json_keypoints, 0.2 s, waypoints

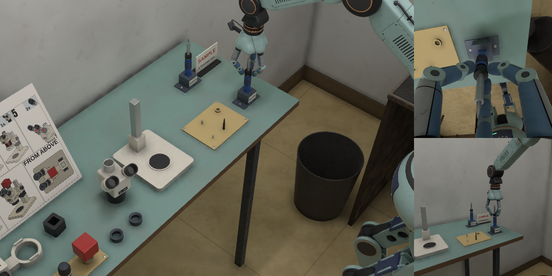R 583 -114 923, 0 0 -100, -80 -60 0, 20, tips 0 -21 146, 14 8 145, -13 13 146. Camera 82 1291 2156, 28 -63 -72, -90 -44 3
{"arm": {"points": [583.2, -114.1, 1042.5, 599.3, -102.0, 922.5, 567.1, -126.5, 922.5], "thumb": [0.0, -20.7, 146.4], "index": [13.5, 8.0, 145.5], "middle": [-13.2, 12.6, 145.5]}}

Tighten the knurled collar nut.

{"arm": {"points": [583.1, -114.1, 1042.3, 605.8, -97.1, 922.3, 560.5, -131.4, 922.3], "thumb": [0.0, -26.7, 146.4], "index": [22.4, 13.3, 146.5], "middle": [-22.2, 13.7, 146.5]}}
